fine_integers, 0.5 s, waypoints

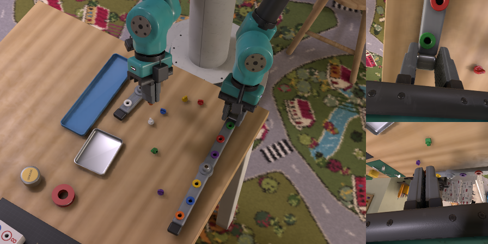R 747 -101 139, 48 7 -88, -67 67 -31, 3. L 714 104 37, 38 -13 -92, -33 -94 0, 27. Camera 1473 47 1301, -50 -5 -87, -13 99 2
74737,-10107,13943,-10938,24170,-1864,302,71391,10370,3712,29657,-5057,6236,2719

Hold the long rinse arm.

74736,-10114,13951,-10935,24169,-1859,2,71448,10320,6535,29650,-5070,6303,0
